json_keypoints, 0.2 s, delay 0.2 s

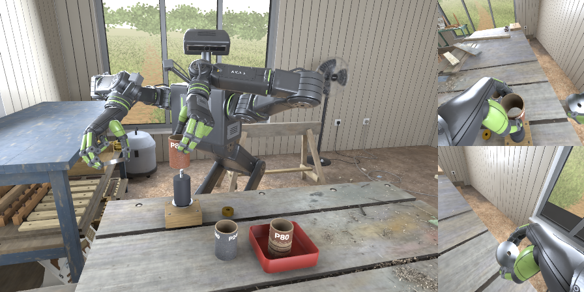R 593 122 201, 12 48 -87, 97 -23 0, 50, tips 15 13 124, 24 78 125, 7 78 125, -10 43 56, -22 42 51. L 475 238 233, 41 -24 -88, -50 -86 0, 46, tips 15 -16 124, 24 -76 126, 7 -76 125, -10 -43 56, -22 -41 51. Base. Camera 943 647 441, -80 -50 -33, -53 84 2
{"right": {"points": [578.6, 64.3, 305.9, 558.3, 129.8, 201.3, 626.7, 113.6, 201.5], "thumb": [14.9, 13.0, 124.1], "index": [23.7, 78.3, 125.1], "middle": [6.6, 78.0, 124.7], "ring": [-10.1, 42.6, 56.0], "little": [-21.8, 41.7, 50.9]}, "left": {"points": [426.0, 266.8, 338.9, 458.2, 210.0, 233.0, 491.3, 266.6, 233.0], "thumb": [15.5, -15.6, 124.3], "index": [23.6, -76.0, 125.5], "middle": [6.6, -76.4, 125.1], "ring": [-9.9, -43.3, 55.6], "little": [-21.6, -41.5, 51.2]}, "base": [0.0, 0.0, 0.000]}

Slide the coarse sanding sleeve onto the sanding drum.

{"right": {"points": [578.3, 64.5, 306.1, 565.4, 128.2, 201.5, 619.1, 115.5, 201.7], "thumb": [15.9, 31.8, 121.2], "index": [22.7, 69.2, 124.0], "middle": [6.6, 69.8, 122.7], "ring": [-10.5, 42.1, 55.7], "little": [-21.3, 41.7, 50.8]}, "left": {"points": [414.2, 259.0, 307.0, 451.0, 209.8, 200.9, 475.6, 254.2, 201.0], "thumb": [16.3, -30.0, 122.3], "index": [22.8, -68.5, 124.6], "middle": [6.5, -68.9, 123.4], "ring": [-10.2, -42.8, 55.7], "little": [-20.9, -41.0, 51.6]}, "base": [-0.2, 0.0, 0.000]}
